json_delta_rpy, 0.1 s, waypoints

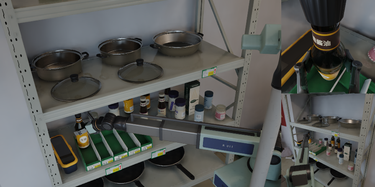R 733 690 134, 69 56 -47, 63 -78 0, 65. Base. Camera -533 889 1075, 78 -36 -51, -44 -89 -5

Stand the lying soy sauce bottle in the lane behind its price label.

{"arm": {"position": {"x": -0.9, "y": -0.2, "z": 0.0}, "rotation": {"roll": 0.0, "pitch": 0.0, "yaw": 0.4}, "grip": 0.79}, "base": {"forward": 0.1, "left": 0.5, "turn_left": 0.0}}
